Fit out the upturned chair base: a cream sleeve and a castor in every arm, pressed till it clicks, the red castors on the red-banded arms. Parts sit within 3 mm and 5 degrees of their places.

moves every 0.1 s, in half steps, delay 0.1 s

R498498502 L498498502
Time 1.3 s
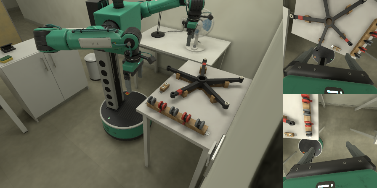C541 R490622411500600500461500408110e398572430 L575618511500600500461500408110e580574603

B500496494
B500487479
L496498499 B499477462
R490502494 B499471453
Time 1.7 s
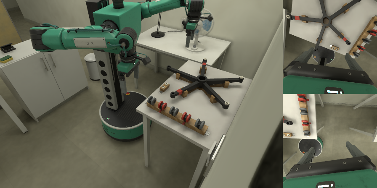C541 R482621407500600500457500410110e393572429 L571618504499600500457500410110e579574597

B499471453
B499477463
B499488480
hold
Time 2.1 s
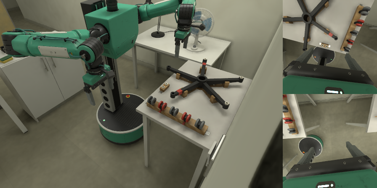C541 R453622392501600501446501416110e367572427 L553618476500600501446501416110e575574568

hold
hold
hold
hold
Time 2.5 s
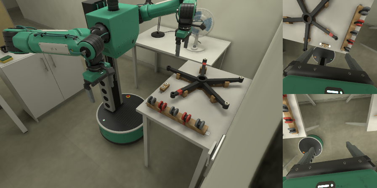C541 R454622394500600500446500416110e367572427 L555618478500600500446500416110e575574568

hold
hold
hold
hold
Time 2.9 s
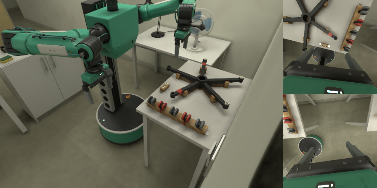C541 R454622393500600500446500416110e367572427 L555618478500600500446500416110e575574568

L497504505500500500460
L495512507500498500460
L493526514500496500460
L492538520500492500460
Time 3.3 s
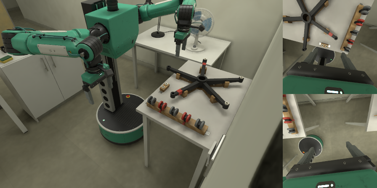C541 R454622393500600500446500416110e367572427 L554621479500600500447500415061e576575569

L492552527500482500471
L488560527498474500500
L484568530498470500500
L485572532500468500500
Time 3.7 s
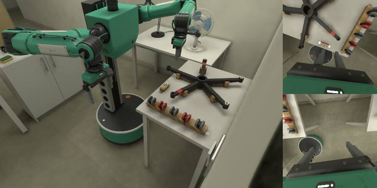C541 R454622393500600500446500416110e367572427 L552635484500600500463500407032e579581573

L485576534500468500500
L485576534500468500500
L483574535500466500500e509524512
L485574534500466500500
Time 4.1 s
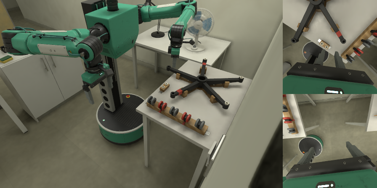C541 R454622393500600500446500416110e367572427 L549649490500600500484500401032e582586576

L485574532500466500500
L485576532500466500500
L485576534498468500500
L485574534498468500500
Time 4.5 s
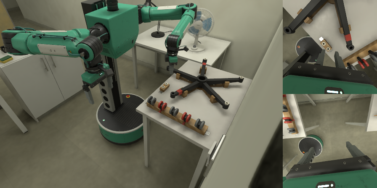C541 R454622393500600500446500416110e367572427 L546666497500600500509500400032e584592579

L485570532500470500500
L486564528500472500500
L489554523500480500500
L490544521500488500500
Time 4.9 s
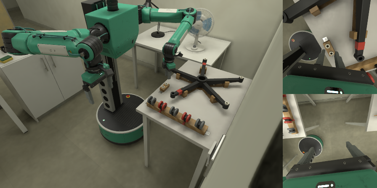C541 R454622393500600500446500416110e367572427 L542683504500600500532500405032e585603582

L493530516
L496518511
hold
L498500502
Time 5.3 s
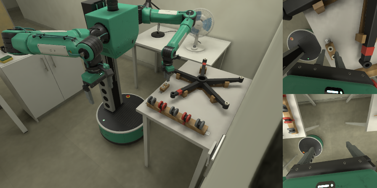C541 R454622393500600500446500416110e367572427 L541688506500600500534500406032e585605583

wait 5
L499498504
hold
hold
hold
L500512502
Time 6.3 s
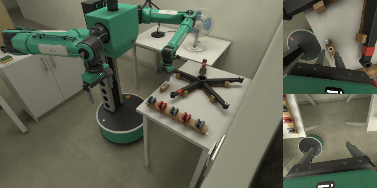C541 R454622393500600500446500416110e367572427 L541687506500600500534500406032e585605583

L500526500
L500540500e495520489
L500546500e495524489
L500536500e496522491
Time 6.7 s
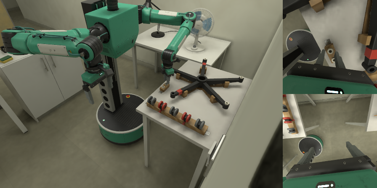C541 R454622393500600500446500416110e367572427 L541694505500600500534500406032e585608582

L500520502e500512498
hold
hold
L498500502
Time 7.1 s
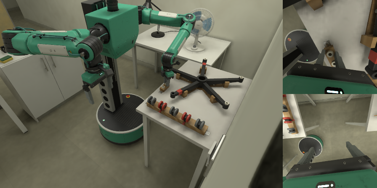C541 R454622393500600500446500416110e367572427 L542698505500600500534500406032e585611581

L498500502500498500480
hold
hold
hold
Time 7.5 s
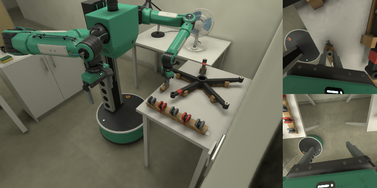C541 R454622393500600500446500416110e367572427 L542698505500600500535500406021e585611581

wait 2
L500496502
L500488502
L498476502
L499464504500498498500
L501452506500490498500
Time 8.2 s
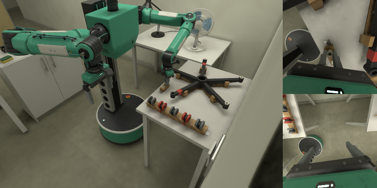C541 R454622393500600500446500416110e367572427 L542694505501600500535500406020e585608581

L503444512502482498500
L504444520502474498500
L505452530502472498490
L507462539501472496500
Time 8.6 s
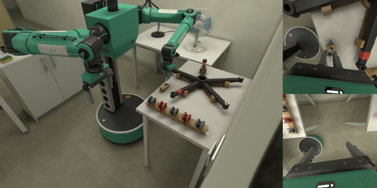C541 R454622393500600500446500416110e367572427 L542684508502600501549500413020e586603584

L510472551503470495500
L512480561503466497500
L515488568503464497500
L516492570505464497500e508486555
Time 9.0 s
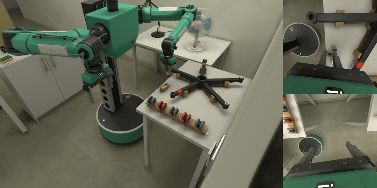C541 R454622393500600500446500416110e367572427 L545678519504600503568499427020e588599593

L514494573505464497500e503484551
L514496573505464497500e502490555
L514500573505464497500e501502557
L514500569505464497500e501502559
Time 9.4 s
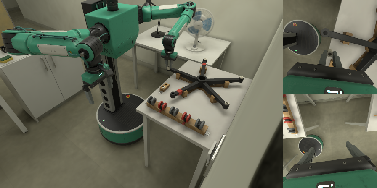C541 R454622393500600500446500416110e367572427 L548677534505600508585500448020e589596606

L510500563503468497500e497502552
L510500555504476499500e497502548
L509500549504482499500e495502542
L506502538502490500500e495500532
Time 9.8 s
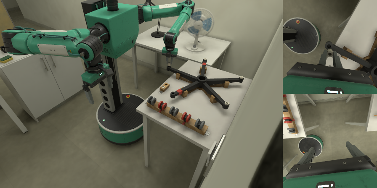C541 R454622394500600500446500416110e367572427 L551678547504599512595500467020e589597618

L503500524500496500500
L501498512
hold
hold
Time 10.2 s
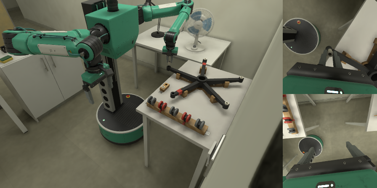C541 R454622393500600500446500416110e367573427 L551678551504599513596500470020e588596624

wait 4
L498504500507500496500
L497506497517500494500
L497508495521500493500
L497508495519500494500
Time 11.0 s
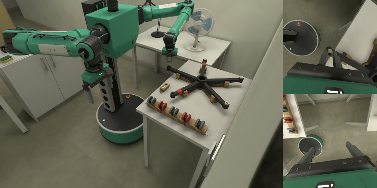C541 R454622394500600500446500416110e367573427 L551679551506598519596500470020e588596618

L495512495511500495500
L495516497506500499500
L497512495
L498506492498500500500
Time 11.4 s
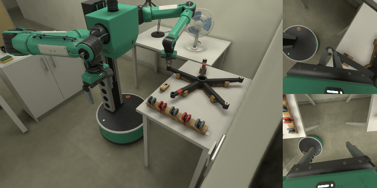C541 R454622393500600500446500416110e367573427 L550682549509595529595500470020e589597609

L498504498486500503500
L499504504473500508500
L502504508467500509500
L502502510469500509500
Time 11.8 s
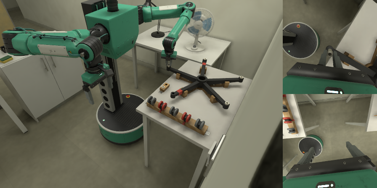C541 R454622393500600500446500416110e367573427 L550683548507598520596500470020e589599614

L502502508477500507500
L502504508485500505500
L501504504492500502500
hold
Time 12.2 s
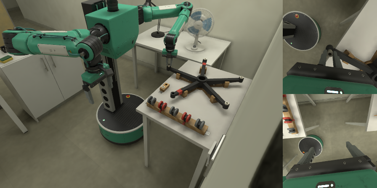C541 R454622393500600500446500416110e367573427 L551684550501600502596500471020e587602630

L498498502
hold
L500500502
L500510502
L498520502
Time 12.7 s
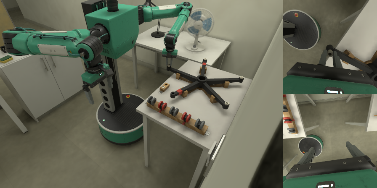C541 R454622393500600500446500416110e367573427 L551684550501600501596499471020e587602630

L498520502e503504495
L499514504
L501510504
hold
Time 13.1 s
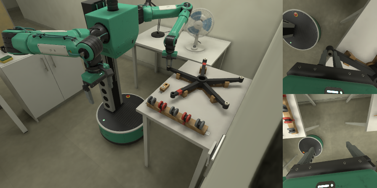C541 R454622394500600500446500416110e367572427 L550687550501600501596499471020e587603629

hold
L501510504500500500513
hold
hold
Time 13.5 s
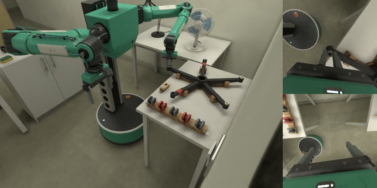C541 R454622393500600500446500416110e367572427 L551687549501600501596500471025e587603629

L495508505
hold
L495502505
L495494505
L497478503500498500500
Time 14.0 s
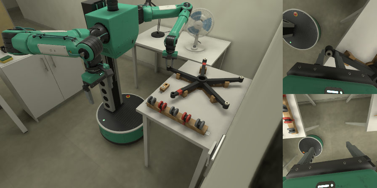C541 R454622393500600500446500416110e367572427 L551687549501600501596500471033e587603629

L497464497500494500500
L493464487500488500500
L490470476500484500500
L487482460500476500500
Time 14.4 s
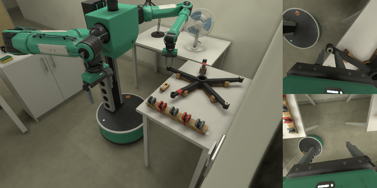C541 R454622394500600500446500416110e367572427 L550681548501600501597500475033e587601628

L483494444500470500500
L479504435498468500500e506506419
L479510433498466500500e504506419
L479514433498464500500
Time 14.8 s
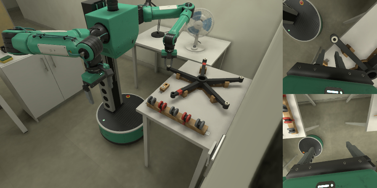C541 R454622393500600500446500416110e367572427 L547680536500600501600500496033e589601615

L479518435498464500500
L479520435498464500500
L479520435498466500500
L479522435498466500500
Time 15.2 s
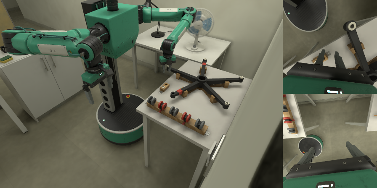C541 R454622393500600500446500416110e367572427 L542683522500600501597500523033e588605598

L479522435498466498500
L480520441498466498500
L481518445498470500500
L485516452500478500500e481514445
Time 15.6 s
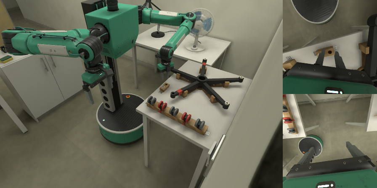C541 R454622393500600500446500416110e367572427 L538688507500600500588500547033e585610584

L486514458500484500500e483510453
L489510470
L494506483498496500500
hold
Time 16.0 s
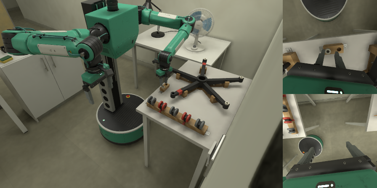C541 R454622393500600500446500416110e367572427 L535692497500600500582500558033e582613573

hold
L498498502
hold
hold
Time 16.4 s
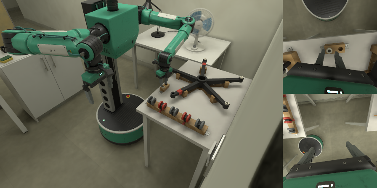C541 R454622394500600500446500416110e367572427 L535692497500600500581500558033e582614573

hold
hold
L498508502
L498516502
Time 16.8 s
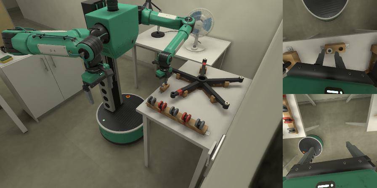C541 R454622393500600500446500416110e367572427 L535693496500600500581500558033e582614573

L498522502
L500522500
L500516500
L498508502
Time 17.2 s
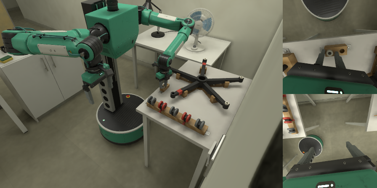C541 R454622393500600500446500416110e367572427 L535697496500600500581500558033e581616573

L498502502
hold
L500498502500500498479
hold
